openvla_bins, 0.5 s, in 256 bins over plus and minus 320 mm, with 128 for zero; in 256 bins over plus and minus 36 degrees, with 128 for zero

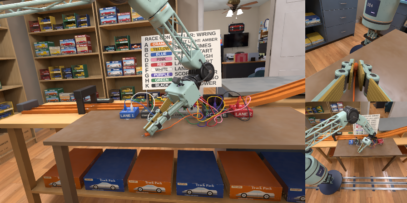R -6 104 704, -66 70 -28, -54 -18 83, 11. Base. Camera 303, -7 -97 -25

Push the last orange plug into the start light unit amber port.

126 121 126 132 129 99 1 128 128 128
